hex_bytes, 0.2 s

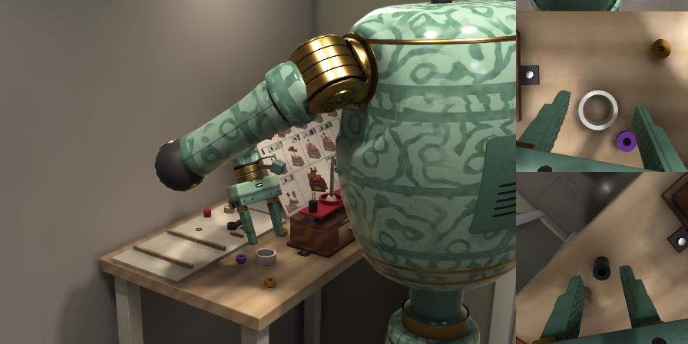R 318 640 1703, 0 100 1, -92 0 -40, 36. L 16 633 1442, 27 91 -33, -78 0 -63, 62. Base. Camera 697, 0 32 95, 100 0 0

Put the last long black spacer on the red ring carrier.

800800800800800800AD37F480280C8008008006F2800800800
